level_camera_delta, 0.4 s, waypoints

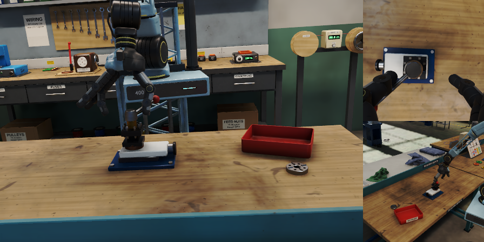R -182 247 978, -6 94 -33, -100 -5 5, 99, tips 0 -62 175, 30 123 159, 0 60 178, -30 123 159. Base. Camera 410, -2 29 96, 100 6 0

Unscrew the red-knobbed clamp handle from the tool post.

R421500507501500500502t500499500i500503498m500500500r500503498 B500500500
